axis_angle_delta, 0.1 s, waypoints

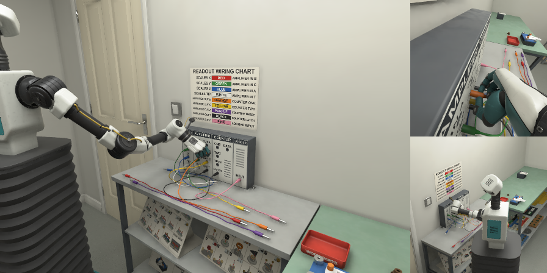R 448 -667 129, 41 -23 -88, -50 -87 0, 0, tips 15 37 105, 18 59 107, 7 45 63, -10 43 56, -22 42 51. Base. Camera -755 -966 595, 93 23 -28, 23 -97 -2

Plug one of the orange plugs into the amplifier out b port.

position: -0.3 0.1 0.0; rotation: 0.62 -0.34 0.71 0.6; gripper: 0.0; thumb: 0.5 1.9 -1.2; index: 0.4 -1.9 -1.2; middle: 0.0 0.0 0.0; ring: -0.1 0.1 0.0; little: 0.0 -0.1 0.1
base: 0.0 0.0 0.1
